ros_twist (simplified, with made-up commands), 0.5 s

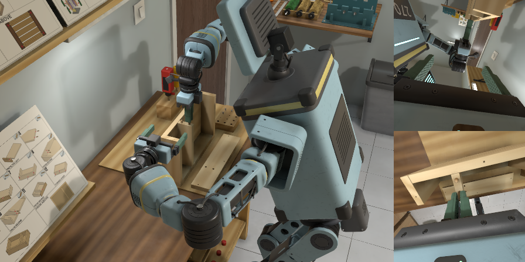R 404 -8 245, 1 0 -100, -1 -100 0, 6. L 384 215 331, -2 -100 -1, 100 -2 0, 105. Base. Camera -193 1407 1281, 30 -76 -58, -93 -37 0

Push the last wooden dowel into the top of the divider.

right_twist: {linear: {x: 0.000, y: 0.001, z: -0.019}, angular: {x: 0.00, y: 0.00, z: 0.00}}
right_gripper: {position: 0.000}
left_twist: {linear: {x: 0.000, y: 0.000, z: 0.000}, angular: {x: 0.00, y: 0.00, z: 0.00}}
left_gripper: {position: 0.105}
cmd_vel: {linear: {x: 0.000, y: 0.000}, angular: {z: 0.000}}
